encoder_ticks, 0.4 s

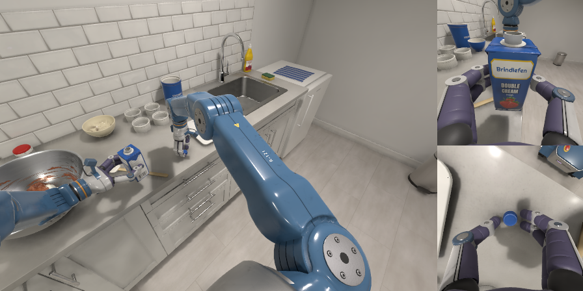R joints 109 15 45 -5 -63 -131, 685 -374 20, -1 1 -100, -48 88 1, 33, tips 0 -25 146, 12 24 147, -12 25 147. L joints 117 -19 76 110 -71 -50, 643 -142 143, 17 -97 -17, -99 -17 0, 49, tips 0 34 145, 12 -32 146, -12 -32 146. Torso joints 746. Camera 140 -59 614, 52 -52 -68, -70 -72 1
3289,2222,2558,1991,1328,560,33,0,-25,146,12,24,147,-12,25,147,3376,1833,2908,3295,1236,1479,49,0,34,145,12,-32,146,-12,-32,146,746

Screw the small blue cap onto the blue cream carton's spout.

3292,2223,2573,1988,1342,562,14,0,-14,144,12,15,145,-12,14,145,3376,1833,2909,3295,1235,1479,34,0,20,142,12,-21,144,-12,-21,144,746
